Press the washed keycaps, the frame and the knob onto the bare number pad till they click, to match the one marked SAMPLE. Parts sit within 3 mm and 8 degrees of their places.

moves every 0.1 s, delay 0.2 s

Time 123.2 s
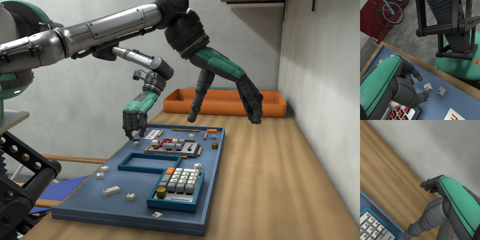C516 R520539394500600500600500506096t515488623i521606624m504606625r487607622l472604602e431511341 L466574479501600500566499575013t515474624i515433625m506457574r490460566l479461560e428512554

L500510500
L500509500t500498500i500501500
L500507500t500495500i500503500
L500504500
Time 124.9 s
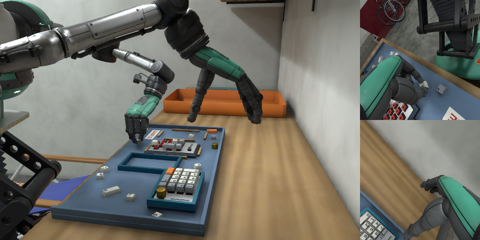C516 R520539395500600500600500506096t515488623i521606624m504606625r487607622l472604602e431511341 L468576478500600500562499578001t515465624i516441625m506457572r490460563l479461557e428513553

L534487492500476500500m500500497r500499497l500500498
L531491493500478499500
L522497495500484499500m500500497r500499498l500499498
L513500496500491500500
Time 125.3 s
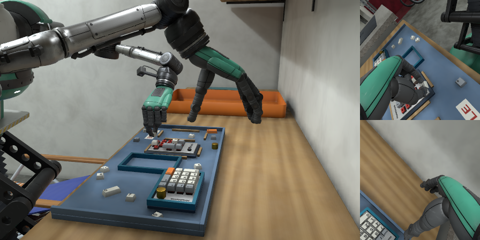C516 R520539394500600500600500506096t515488623i521606624m504606625r487607622l472604602e431511341 L481570475500600501536500593001t515465624i516441625m506456568r490460559l479460554e431510551

L506502498500496500500m500500497r500499498l500499498
hold
hold
Lm500499499r499498499l500499499
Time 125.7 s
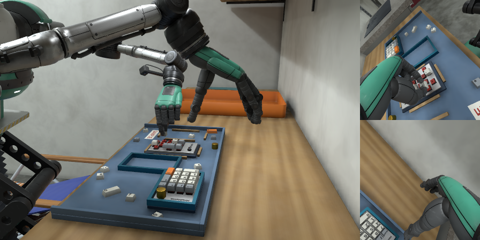C516 R520539395500600500600500506096t515488623i521606624m504606625r487607622l472604602e431511341 L487569474500600501520499598001t515465624i516441625m506456565r490459557l478459552e432510549

hold
hold
L500502500500498499500
L500505501500497499500
L500508501500498500500
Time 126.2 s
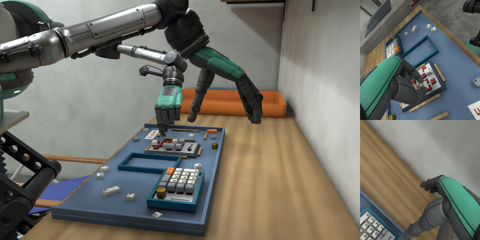C516 R520539395500600500600500506096t515488623i521606624m504606625r487607622l472604602e431511341 L487569474500600501520499598001t515465624i516441625m507455563r490457556l478458550e432510549

L500508500t501491497i501509497
L500506499t500497499i500503499
Lt500501500i500499500
Lt500501500i500499500
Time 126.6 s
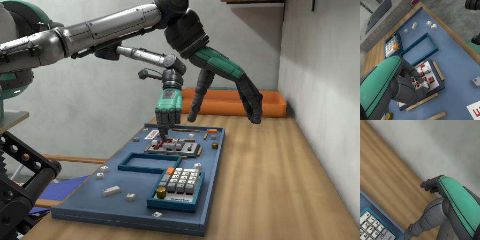C516 R520539395500600500600500506096t515488623i521606624m504606625r487607622l472604602e431511341 L488572474501600501517499599002t515465624i516441625m507455563r490457556l478458550e431511549

Lt500501500i500498500
Lt500502500i500498500
Lt500506500i499495500m500500502r500501501l500501501
Lt500507500r500501502l501503503
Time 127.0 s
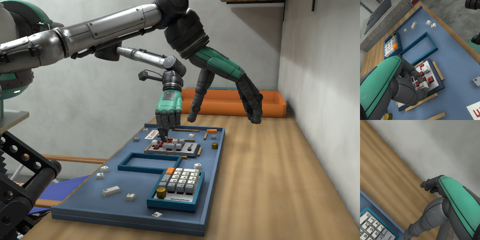C516 R520539395500600500600500506096t515488623i521606624m504606625r487607622l472604602e431511341 L488573474501600501517499599005t515467624i516439625m507455563r490457556l478458550e431512549

Li499495500m500501507r500502506l500501504
Li499495501m500501504r500501504l501501506
L500497500501500500500i500496501m500502505r501503504l501501505
L500492499503500499500i500499501m500501504r500502503l501501504
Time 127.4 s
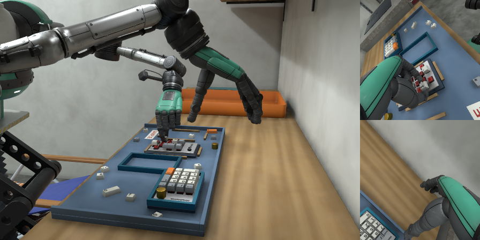C516 R520539395500600500600500506096t515488623i521606624m504606625r487607622l472604602e431511341 L488573474501600501517499599013t515473624i515434625m507456566r490459558l478460553e431512549

L500489501505500499500i500501500r500501503
L502491507507500499500m500500502l500500502
L503495511507500499500m500499502r500500502
L504499511505500499500r500499502e501492501
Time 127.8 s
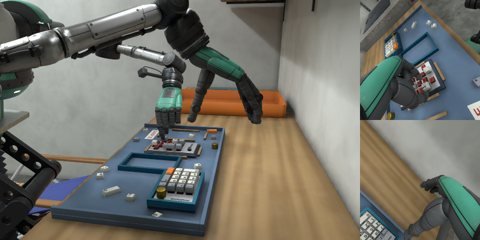C516 R520539395500600500600500506096t515488623i521606624m504606625r487607622l472604602e431511341 L488570474502600505517495598015t515474624i515431626m507458572r490461563l479461559e432510549

L502503509503500499500
L501507504
L500510501
L499512500
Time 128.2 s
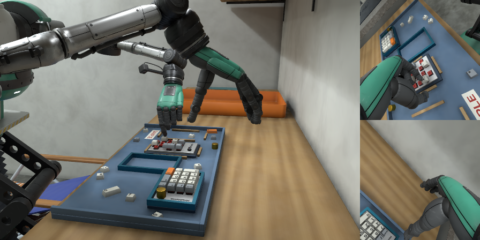C516 R520539395500600500600500506096t515488623i521606624m504606625r487607622l472604602e431511341 L489570479503599512517487598015t515474624i515432626m507457573r490460566l478461560e432507550

L499513501
L499512502501500501500i500498501
L500511503i500496501
hold
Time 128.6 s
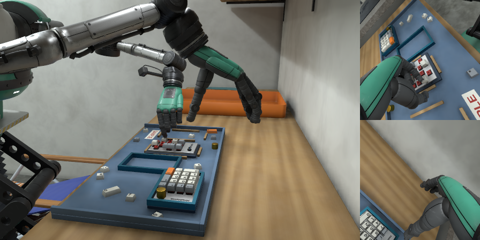C516 R520539394500600500600500505096t515488623i521606624m504606625r487607622l472604602e431511341 L489571478504599511517488598013t515474624i515435624m507457574r490460566l478461560e432508549

Li500494502
L499507504i500496501
L500499503t501495499i500501500r500500499l501500499
L496494504t501490498i501507498m500500497r500500497l501500497
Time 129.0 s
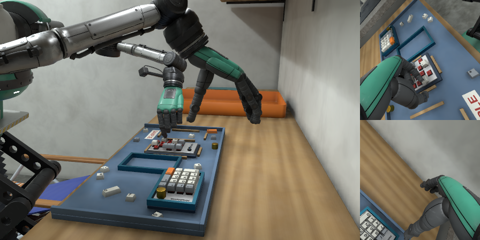C516 R520539394500600500600500505096t515488623i521606624m504606625r487607622l472604602e431511341 L489572478503599511517489598013t515474624i516435624m507457574r490460566l478461560e432508549

L489492505500500500500t502487497i502512497
L478494509497500500500t501490498i501510498m500500497r500500497l501500497
L464499515495501501500t499508502i498493502m499500502r500500502l500500502e474498528
L457503519494501501500i498489503r500500502l500500502
